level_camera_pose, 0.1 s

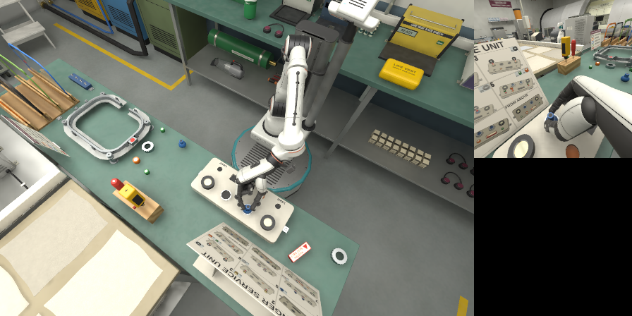R 47 840 267, -6 77 -64, -100 -1 8, 7, tips 21 46 176, 22 85 178, 10 64 89, -15 61 79, -31 60 72. Base. Camera 926, 1 87 49, 100 -1 0
R512710317494577436400499508007t500500500i500500500m500500500r500500500l500500500 B500500500

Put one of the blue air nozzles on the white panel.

R512710317494577436400499508014t500492500i499509500m500497504r500498505l501497503
